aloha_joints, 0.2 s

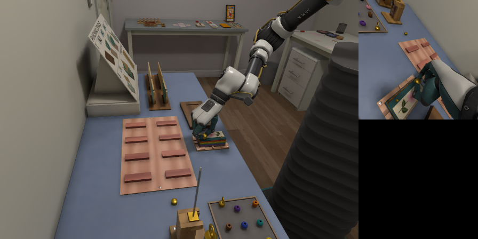R joints -29 39 105 8 -43 45, 311 -435 805, 0 0 -100, 94 -34 0, 5, tips 17 32 107, 18 60 108, 7 44 69, -10 42 61, -22 40 55. Torso joints 435. Base. Camera 892 -176 1310, -70 -44 -57, -56 82 5
[-0.511, 0.675, 1.838, 0.142, -0.750, 0.781, 0.05, 0.017, 0.032, 0.107, 0.018, 0.060, 0.108, 0.007, 0.044, 0.069, -0.010, 0.042, 0.061, -0.022, 0.040, 0.055, 0.435, 0.000, 0.000, 0.000]

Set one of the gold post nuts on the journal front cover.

[-0.507, 0.674, 1.833, 0.145, -0.748, 0.776, 0.02, 0.017, 0.034, 0.106, 0.018, 0.057, 0.107, 0.006, 0.044, 0.069, -0.010, 0.041, 0.061, -0.021, 0.040, 0.055, 0.435, 0.000, 0.000, 0.000]
